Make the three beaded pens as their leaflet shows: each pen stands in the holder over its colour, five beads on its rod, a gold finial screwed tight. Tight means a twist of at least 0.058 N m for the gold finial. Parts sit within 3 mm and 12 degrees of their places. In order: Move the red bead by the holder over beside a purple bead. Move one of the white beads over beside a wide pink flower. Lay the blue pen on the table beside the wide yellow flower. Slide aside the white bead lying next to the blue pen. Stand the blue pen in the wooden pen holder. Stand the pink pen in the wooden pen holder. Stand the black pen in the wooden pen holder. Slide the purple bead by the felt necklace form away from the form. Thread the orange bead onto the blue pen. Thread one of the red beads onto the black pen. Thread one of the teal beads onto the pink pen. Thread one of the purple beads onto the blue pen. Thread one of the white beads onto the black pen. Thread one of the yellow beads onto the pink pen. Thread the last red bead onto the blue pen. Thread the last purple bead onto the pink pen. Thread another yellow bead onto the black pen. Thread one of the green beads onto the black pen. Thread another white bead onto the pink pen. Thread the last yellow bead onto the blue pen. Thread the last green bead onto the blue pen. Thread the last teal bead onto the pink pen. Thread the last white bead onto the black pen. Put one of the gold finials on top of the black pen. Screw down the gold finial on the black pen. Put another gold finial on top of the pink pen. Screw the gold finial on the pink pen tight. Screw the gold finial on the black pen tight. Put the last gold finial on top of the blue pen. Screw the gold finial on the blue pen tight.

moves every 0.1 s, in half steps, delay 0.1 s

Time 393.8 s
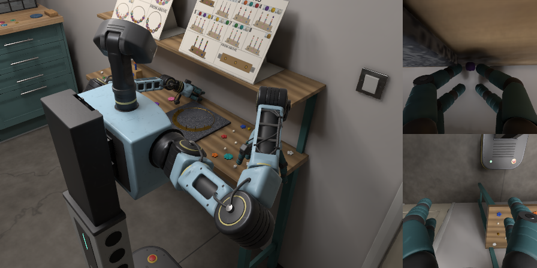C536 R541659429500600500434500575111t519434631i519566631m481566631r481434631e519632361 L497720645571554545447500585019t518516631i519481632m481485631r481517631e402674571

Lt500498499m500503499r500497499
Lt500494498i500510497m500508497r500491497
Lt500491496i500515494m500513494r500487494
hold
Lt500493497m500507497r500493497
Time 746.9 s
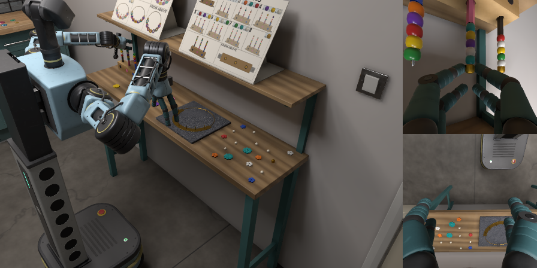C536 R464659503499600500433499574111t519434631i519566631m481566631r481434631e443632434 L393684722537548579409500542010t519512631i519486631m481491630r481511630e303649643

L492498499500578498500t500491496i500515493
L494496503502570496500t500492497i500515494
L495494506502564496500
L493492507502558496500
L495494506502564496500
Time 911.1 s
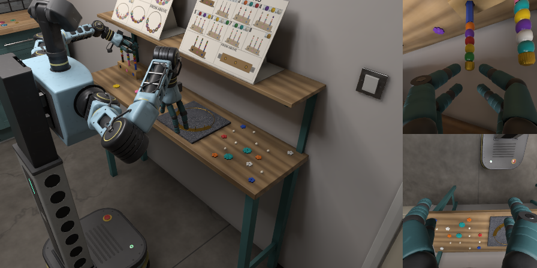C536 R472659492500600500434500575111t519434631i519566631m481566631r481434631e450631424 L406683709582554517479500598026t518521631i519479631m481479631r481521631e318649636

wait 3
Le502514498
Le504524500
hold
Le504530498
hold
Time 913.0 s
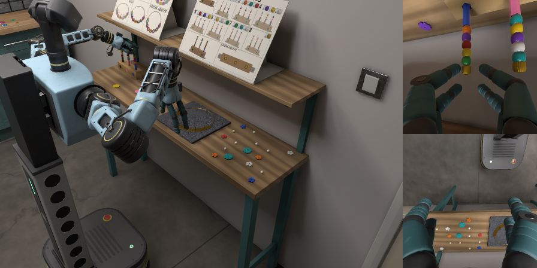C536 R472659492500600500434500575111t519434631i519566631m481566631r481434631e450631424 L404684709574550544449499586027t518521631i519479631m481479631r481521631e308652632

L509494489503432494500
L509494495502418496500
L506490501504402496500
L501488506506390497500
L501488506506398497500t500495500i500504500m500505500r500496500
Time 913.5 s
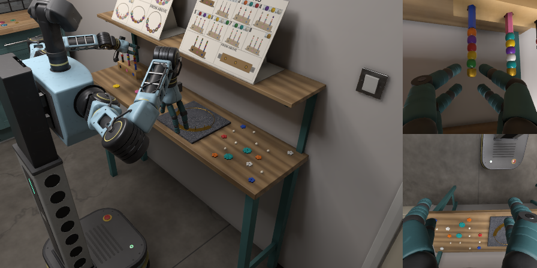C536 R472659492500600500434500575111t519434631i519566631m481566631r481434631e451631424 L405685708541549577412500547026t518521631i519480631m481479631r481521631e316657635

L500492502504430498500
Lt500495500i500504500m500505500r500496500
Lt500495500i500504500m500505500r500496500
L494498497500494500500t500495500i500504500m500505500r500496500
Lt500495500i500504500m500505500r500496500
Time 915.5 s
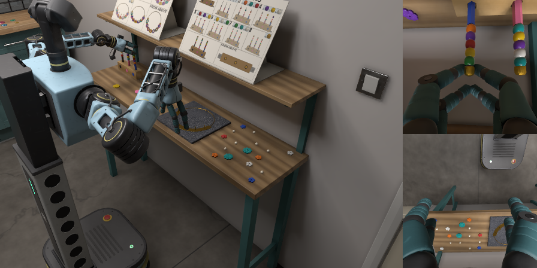C536 R472659492499600500434500575111t519434631i519566631m481566631r481434631e450631424 L406684709573549548445500584006t518510631i519488630m481495629r481507628e309653632

L500492504500580496500e571532529
L502492500501574494500
L502490496503552494500
Lt500496499i500506498m500503499r500497499
Lt499500500i500499500m500501500r500501500
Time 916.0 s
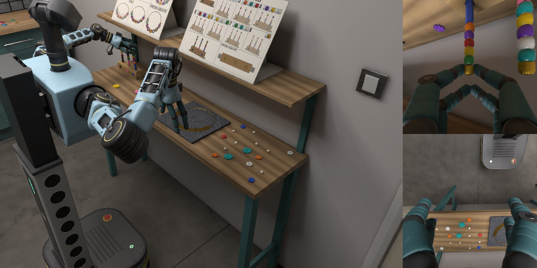C536 R472659492500600500434500575111t519434631i519566631m481566631r481434631e450631424 L406684709587548512486501599005t518510630i519488630m481495629r481507628e319657636

Lt500502500i500498500m500498500r500502500
Lt500504500i500496500m500496500r500504500
Lt500510500i500491500m500489501r500508501
Lt500510500m500488502r500509502
Lt500506500i500496501m500490502r500508502
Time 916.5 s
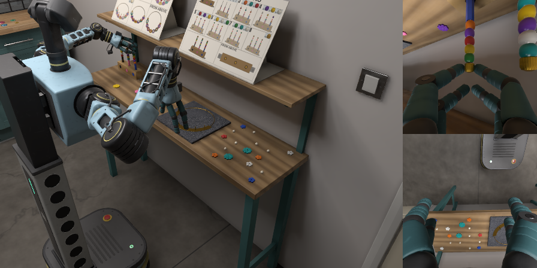C536 R472659492500600500434500575111t519434631i519566631m481566631r481434631e450631424 L406683708588547509490500599019t518517631i519482631m481488629r481513629e320657636

Lm500493501
Lr500503501
Lr500502500
Lr500502500
hold
hold
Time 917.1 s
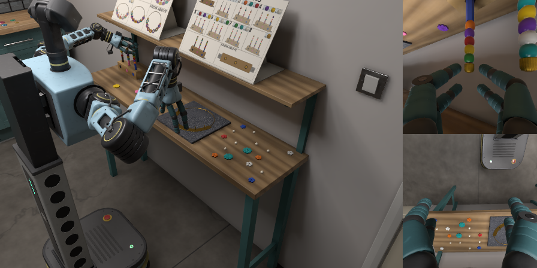C536 R472659492500600500434500575111t519434631i519566631m481566631r481434631e450631424 L406683708588547509490500599026t518521631i519479631m481480631r481520631e321657636

L492500497500464500500
L486502495500428502500
L485500488500414500500
L492496483500422496500
L502494482503434494500
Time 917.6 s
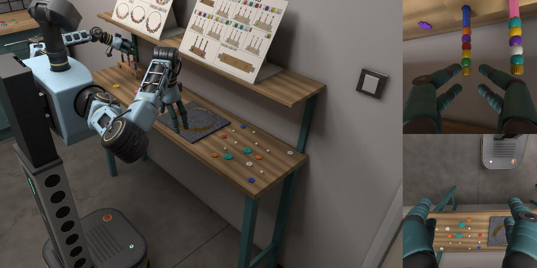C536 R472659492500600500434500575111t519434631i519566631m481566631r481434631e450631424 L403685709576549543450500587025t518521631i519479631m481479631r481521631e308651631

L507494487500436496500
L507496493500424498500
L504492498502410496500
L504488504506394497500
L505486509506386497500t500497500i500504499m500503500r500497500e621552540
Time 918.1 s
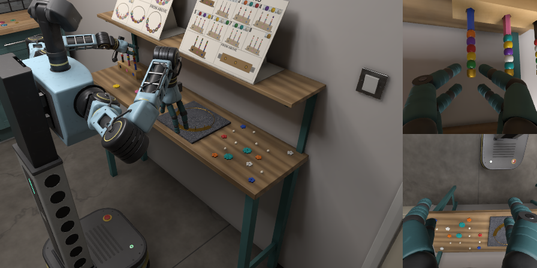C536 R472659492500600500434500575111t519434631i519566631m481566631r481434631e451631424 L404685708548550572417500555025t518521631i519479631m481479631r481521631e309652632

L504488504506410497500t500495500i500506499m500505500r500496500e609546531
L502492500504444498500i500506500r500496500e575528518
Lt500495500m500505500r500496500e535510508
L494496497t500495500i500504500m500505500r500496500
Lt500495500i500505500r500496500
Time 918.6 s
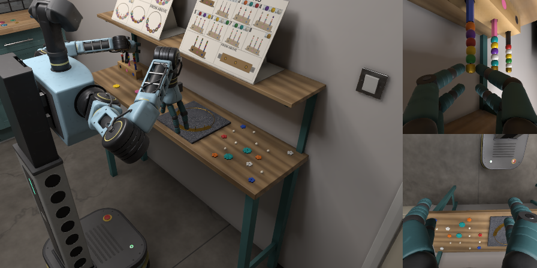C536 R472659492500600500434500575111t519434631i519566631m481566631r481434631e450631424 L404683709511547588401501512013t518515631i519485631m481485631r481516631e325660637

Lt500496500m500505500r500496500
Lt501500500i500500499r500496500
Lt500498499i500504498m500502499r500499499
Lt500494498i500509497m500505498r500495498
Lt500491497i500514495m500509496r500491496
Lt500491496i500515494m500510495r500490496
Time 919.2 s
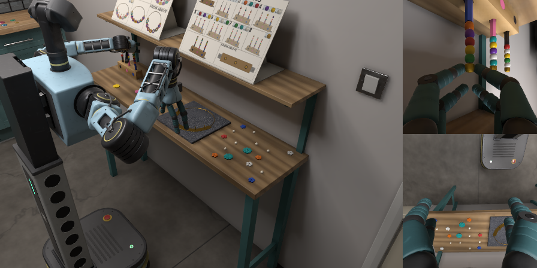C536 R472659492500600500434500575111t519434631i519566631m481566631r481434631e450631424 L404683709510547588401500511009t518512631i519487631m481492630r481510630e326659637

L498500498500502500500t500490496r500492497
L498500498500524500500
L498500498500554500500
L496502500500578500500
L496502498500590500500
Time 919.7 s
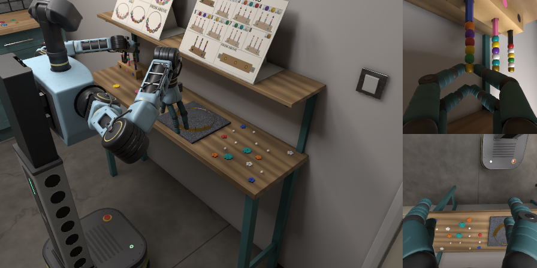C536 R472659492499600500434499575111t519434631i519566631m481566631r481434631e450631424 L405684709524547585404500527008t518511631i519487631m481494628r481507629e317656635

L496502500498590500500
L498500500498582498500
L498498504500574498500
L495496506502568496500
L495494508502564496500
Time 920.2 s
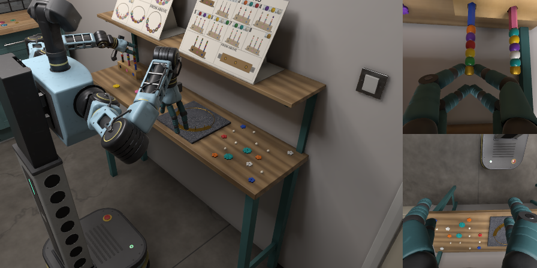C536 R472659492500600500434500575111t519434631i519566631m481566631r481434631e451631424 L406685708563549560431500573008t518511631i519487631m481494628r481507629e308651632

L497494508502566496500
L501492506500574496500
L504492504501582494500
L504492498501564494500
L502492496503538494500t500494498i500511496m500505498r500496498
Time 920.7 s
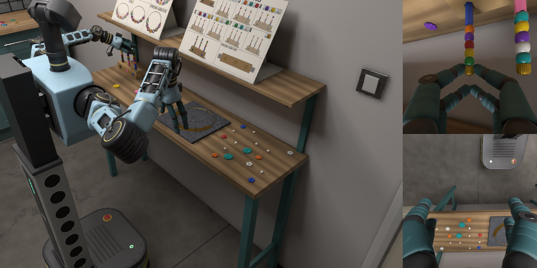C536 R472659492500600500434500575111t519434631i519566631m481566631r481434631e450631424 L406684709584549523473501596008t518511631i519487631m481494628r481507629e315655634

Lt500498499i500504498m500502499r500499499
Lt500501500i500499500m500499500r500501500
Lt500503500i500497500m500497500r500503500
Lt500505500i500495500m500495500r500505500
Lt500509499i500492499m500490501r500510501
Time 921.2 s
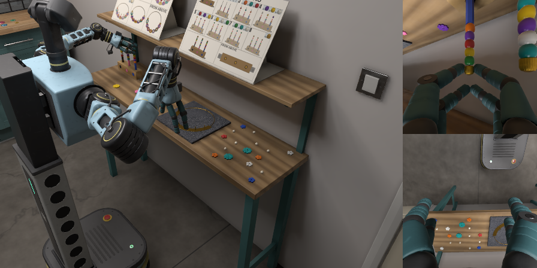C536 R472659492500600500434500575111t519434631i519566631m481566631r481434631e450631424 L406683709588547509490500599013t518514631i519485632m481492629r481509629e321657636

Lt500507500i500495500m500489502r500510502
Lt500504500m500491502r500508502
hold
Lm500497501
hold
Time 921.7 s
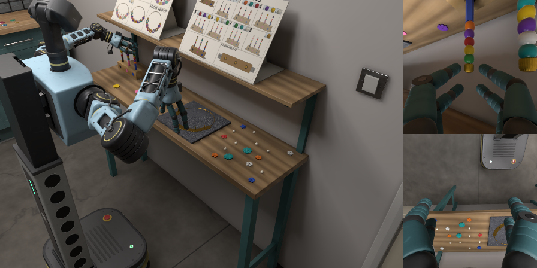C536 R472659492500600500434500575111t519434631i519566631m481566631r481434631e450631424 L406683709588547509490500599026t518521631i519479631m481480631r481520631e321657636

Lr500501500
Lm500499500
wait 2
L496500496500464502500
L491502493500430504500
L491500487500416500500
L494494481502422496500
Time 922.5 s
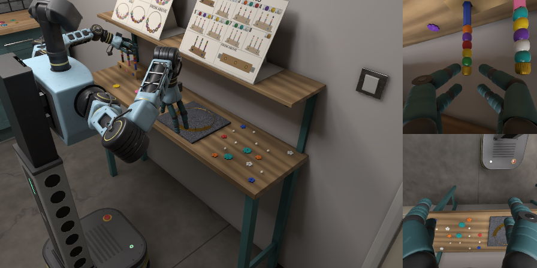C536 R472659492500600500434500575111t519434631i519566631m481566631r481434631e450631424 L405685709580550534461500592026t518521631i519479631m481479631r481520631e311653633

L504492484503434494500
L507494487500436496500
L509496493500426498500
L504492498502408496500
L504488504506392497500e583536535
